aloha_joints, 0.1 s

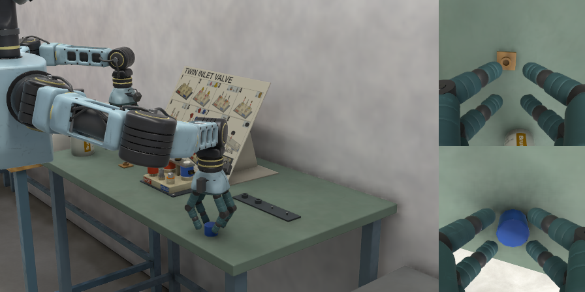R joints 75 71 -89 114 -100 80 -77, 417 -299 801, -1 0 -100, 51 -86 -1, 29, tips 18 -23 131, 19 22 131, -19 22 131, -19 -22 131. L joints 102 67 -101 112 -86 88 -125, 441 285 904, 0 0 -100, -98 -18 0, 18, tips 18 17 131, 19 -17 131, -19 -17 131, -19 17 131. Torso joints 623. Base. Camera -226 -1439 1354, 49 83 -27, 86 -51 -1
[1.783, 1.168, -1.771, 1.949, -1.496, 1.535, -2.187, 0.16, 0.018, 0.017, 0.131, 0.019, -0.017, 0.131, -0.019, -0.017, 0.131, -0.019, 0.017, 0.131, 1.309, 1.238, -1.558, 1.989, -1.741, 1.395, -1.342, 0.26, 0.018, -0.023, 0.131, 0.019, 0.022, 0.131, -0.019, 0.022, 0.131, -0.019, -0.022, 0.131, 0.623, 0.000, 0.000, 0.000]

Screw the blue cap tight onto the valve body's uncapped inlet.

[1.783, 1.168, -1.771, 1.950, -1.496, 1.535, -2.187, 0.16, 0.018, 0.018, 0.131, 0.019, -0.016, 0.131, -0.019, -0.018, 0.131, -0.019, 0.017, 0.131, 1.301, 1.238, -1.562, 1.986, -1.749, 1.384, -1.343, 0.25, 0.018, -0.022, 0.131, 0.019, 0.023, 0.131, -0.019, 0.023, 0.131, -0.019, -0.023, 0.131, 0.623, 0.000, 0.000, 0.000]
